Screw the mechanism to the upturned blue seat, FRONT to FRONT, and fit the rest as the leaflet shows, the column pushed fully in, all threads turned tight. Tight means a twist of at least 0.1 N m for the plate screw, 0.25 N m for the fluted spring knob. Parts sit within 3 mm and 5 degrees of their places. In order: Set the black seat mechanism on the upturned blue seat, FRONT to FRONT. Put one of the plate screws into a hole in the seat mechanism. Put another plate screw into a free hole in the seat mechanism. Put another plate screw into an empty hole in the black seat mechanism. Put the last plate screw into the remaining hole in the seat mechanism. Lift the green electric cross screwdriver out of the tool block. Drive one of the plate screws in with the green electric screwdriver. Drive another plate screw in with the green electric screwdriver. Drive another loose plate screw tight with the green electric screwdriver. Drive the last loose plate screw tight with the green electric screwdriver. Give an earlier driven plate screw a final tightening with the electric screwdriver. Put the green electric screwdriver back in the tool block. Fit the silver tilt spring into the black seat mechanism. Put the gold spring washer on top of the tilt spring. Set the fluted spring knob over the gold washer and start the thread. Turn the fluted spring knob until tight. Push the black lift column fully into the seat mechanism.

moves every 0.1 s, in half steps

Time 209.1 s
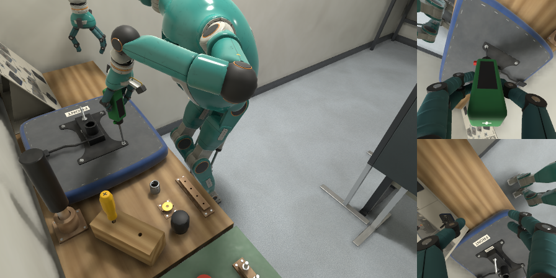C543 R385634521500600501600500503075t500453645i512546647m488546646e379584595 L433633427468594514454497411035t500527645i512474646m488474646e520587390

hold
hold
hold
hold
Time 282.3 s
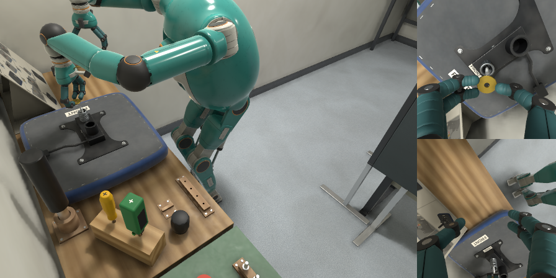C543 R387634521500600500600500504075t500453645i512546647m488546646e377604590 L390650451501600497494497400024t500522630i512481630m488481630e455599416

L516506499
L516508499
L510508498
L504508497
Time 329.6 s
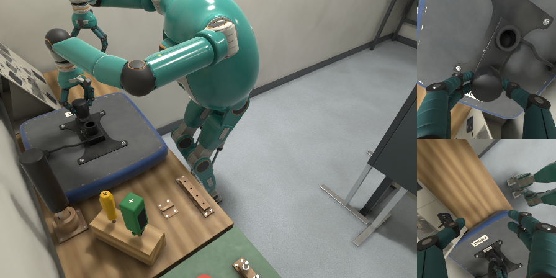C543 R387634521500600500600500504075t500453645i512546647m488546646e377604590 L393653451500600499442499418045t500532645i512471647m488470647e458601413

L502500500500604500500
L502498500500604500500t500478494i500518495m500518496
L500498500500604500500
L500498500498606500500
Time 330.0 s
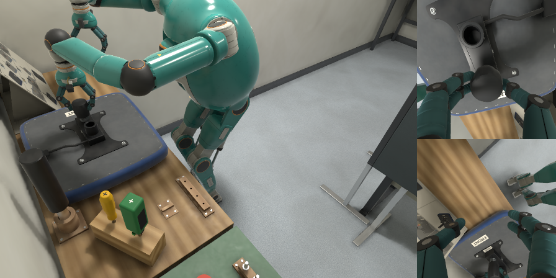C543 R387634521500600500600500504075t500453645i512546647m488546646e377604590 L393653451500600500401500484043t500532645i512472647m488471647e458601413

L502498500498606500500
L500498500500604500500
L500498500500604500500
L500498500500604500500
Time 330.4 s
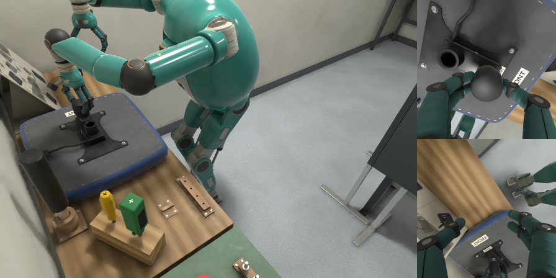C543 R387634521500600500600500504075t500453645i512546647m488546646e377604590 L393653451500600499420501560043t500532645i512472647m488472647e457600413

L500498500500604500500
L500498500500606500500
L502498500500606500500
L502498500500604500500
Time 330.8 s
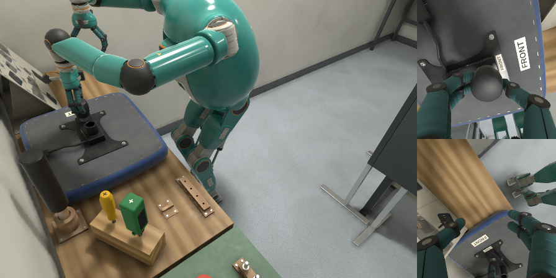C543 R387634521500600500600500504075t500453645i512546647m488546646e377604590 L393653451500600499487501599043t500532645i512472647m488472647e457600413

L502498502500604500500e500490500
L502498502500604500500
L502498500500606500500
L502498500500606500500
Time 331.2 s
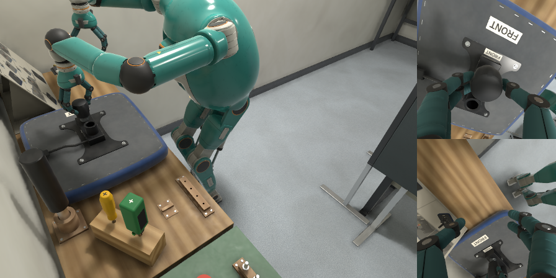C543 R387634521500600500600500504075t500453645i512546647m488546646e377604590 L393653451500600499561501579043t500532645i512471647m488471647e457599413

L502498500500606500500
L502498500500598500500
L502498500500562500500
hold
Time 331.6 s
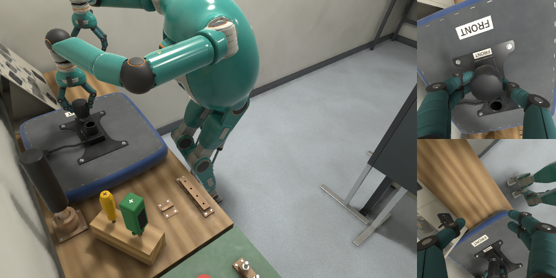C543 R387634521500600500600500504075t500453645i512546647m488546646e377604590 L393653450500600499597501526043t500531645i512471647m488472647e458599413

hold
hold
Lt500489498i500510498m500509498
L502498502500506498500t500501500i500501500m500501500
Lt500502500i500499500m500499500
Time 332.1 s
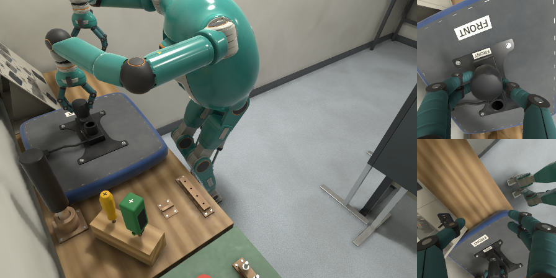C543 R387634521500600500600500504075t500453645i512546647m488546646e377604590 L393653450500600498597500524045t500532646i512470647m488471647e458599413

Lt500503500i500498500m500497500
L501500504502502500500t500503500i500497500m500496500
L500498502t500507500i500492500m500491500
L500486500500500500500t500512500i500485499m500484499
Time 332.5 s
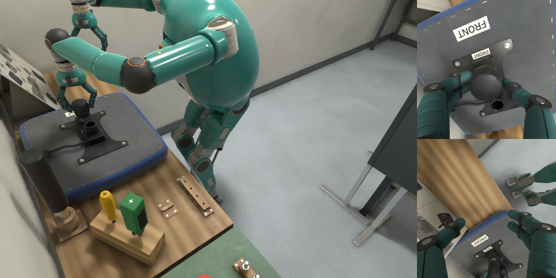C543 R387634521500600500600500504075t500453645i512546647m488546646e377604590 L393653451500600499597500523054t500536646i512465647m488466647e458599413

L500470500i500489499
L500452500500498500500m500493500
L501442496500496500500m500499500
L508452476500478500500
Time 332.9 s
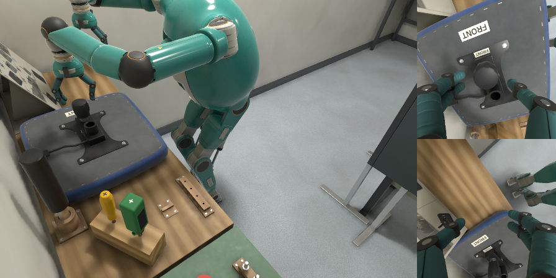C543 R387634521500600500600500504075t500453645i512546647m488546646e377604590 L393643450500600499597500524075t500546646i512455646m488454647e458594413

L516472456498456498500
L519484448498434498500
L517488448495416497500
L519490448495408495500
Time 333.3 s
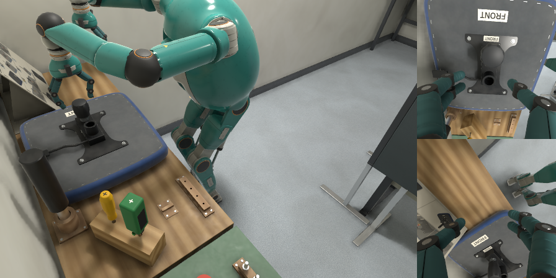C543 R387634521500600500600500504075t500453645i512546647m488546646e377604590 L397639440502600497575500567075t500546646i512455646m488454647e463591409

L519490448497408496500
L519492448497408496500
L517492448499406496500
L517492448499406496500
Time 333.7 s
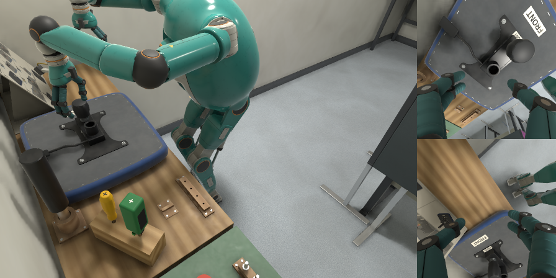C543 R387634521500600500600500504075t500453645i512546647m488546646e377604590 L401637428507600498513501599075t500546646i512455646m488454647e468590405

L519492448501406494500
L519494448501408494500e526488485
L519494448501408496500
L519492448501408496500
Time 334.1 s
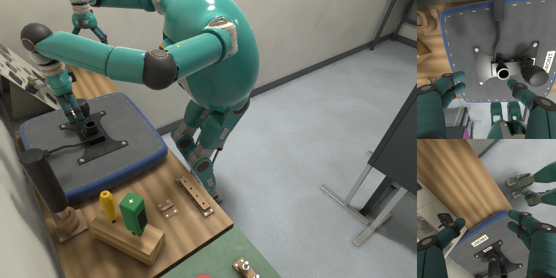C543 R387634521500600500600500504075t500453645i512546647m488546646e377604590 L406635417509599505445501583075t500546646i512455646m488454647e474588402

L520492445504406497500
L521492447504406497500
L519492448504408497500
L519494448504408499500
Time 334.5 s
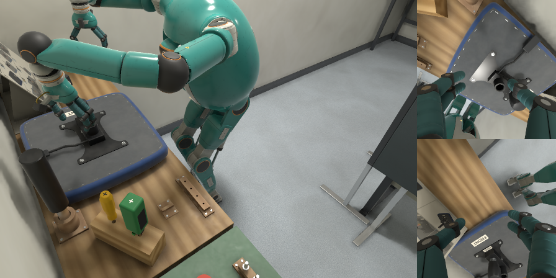C543 R387634521500600500600500504075t500453645i512546647m488546646e377604590 L410633405504599513404501526075t500546646i512455646m488454647e481587398

L521494447504406499500
L523492447506406501500
L521492449504408501500
L521494449504408501500
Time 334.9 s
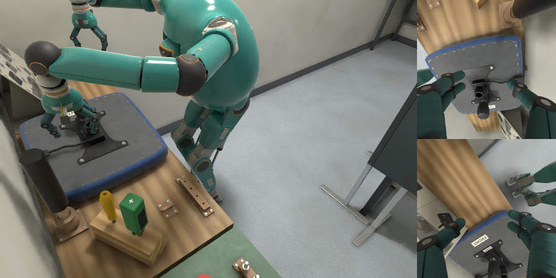C543 R387634521500600500600500504075t500453645i512546647m488546646e377604590 L414632393493599515410500456075t500546646i512455646m488454647e492586395

L519494450505408503500
L521492449503406504500e550484493
L521492449503406504500
L519492450501408504500
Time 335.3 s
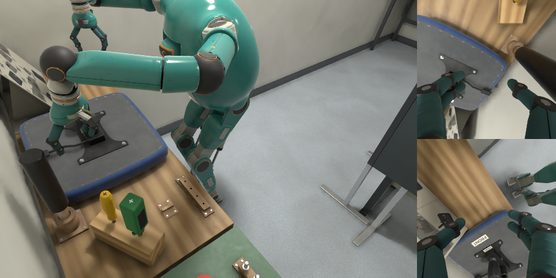C543 R387634521500600500600500504075t500453645i512546647m488546646e377604590 L419630382481598508461500408075t500546646i512455646m488454647e502584393

L519496450501408504500
L517494450501406506500
L517494450499410504500
L514494453498432502500
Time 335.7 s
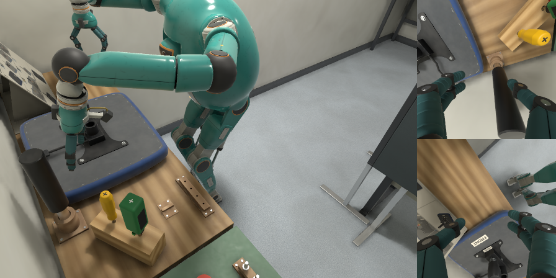C543 R387634521500600500600500504075t500453645i512546647m488546646e377604590 L423629370477597492529499404075t500546646i512455646m488454647e508582393

L508494458498454502500
L503496475500476502500
hold
hold
